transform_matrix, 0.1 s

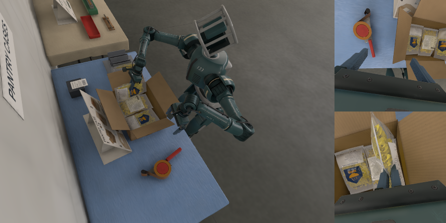R 520 -117 193, 34 5 -94, 13 -99 -1, 7. L 403 338 360, 26 -17 -95, 1 -98 18, 110. Base. Camera 706 829 1240, -28 -52 -81, -94 33 11
right matrix: 0.933 0.130 0.337 0.520 0.119 -0.991 0.052 -0.117 0.341 -0.009 -0.940 0.193; gripper: 0.007
left matrix: 0.967 0.006 0.256 0.403 0.051 -0.985 -0.168 0.338 0.251 0.175 -0.952 0.360; gripper: 0.110
base: 0.000 0.000 0.000

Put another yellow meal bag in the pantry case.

right matrix: 0.932 0.131 0.339 0.518 0.148 -0.989 -0.025 -0.108 0.332 0.073 -0.940 0.165
